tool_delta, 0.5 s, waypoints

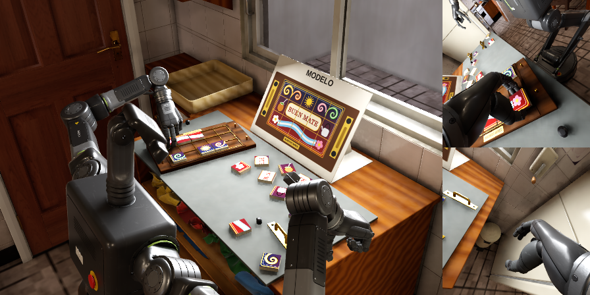R 219 775 752, 0 100 0, 93 0 38, 58, tips 15 10 125, 24 83 125, 7 83 126, -10 40 66, -22 39 60. L -248 884 1421, -4 100 2, -39 -3 92, 43, tips 16 -17 124, 24 -75 125, 6 -75 125, -10 -43 56, -22 -42 51. Base. Camera 1811, -4 54 84, 100 7 0

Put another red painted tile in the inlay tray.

R500500500500500500501t500500500i500500500m500501500r500500500l500500500 L500500501500500500502t500501500i500499500m500499500r500500500l500500500 B500500500
